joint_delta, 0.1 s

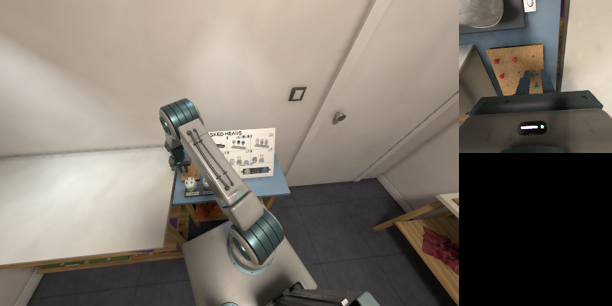R joints -14 55 -1 94 1 32 33, 593 127 45, 0 0 -100, 35 94 0, 22. Torso joints 588. Camera -6 115 816, 59 -29 -75, -44 -90 0

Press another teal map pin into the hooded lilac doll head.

R500502500500500498500500
